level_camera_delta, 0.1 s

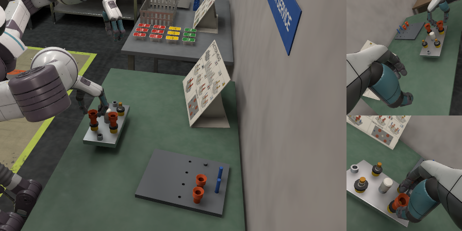R -278 816 1121, 1 100 0, 100 -1 -3, 37, tips 21 27 153, 35 83 155, 9 85 154. L -255 678 1570, 0 100 0, -62 0 78, 50, tips 21 -23 153, 30 -93 155, 6 -94 154. Base. Camera 981, 4 59 81, 100 -6 0

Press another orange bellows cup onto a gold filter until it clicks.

R508464494500499500521t501490500i499513500m500511500 L500500500500500500499t500500500i500500500m500500500 B500500500
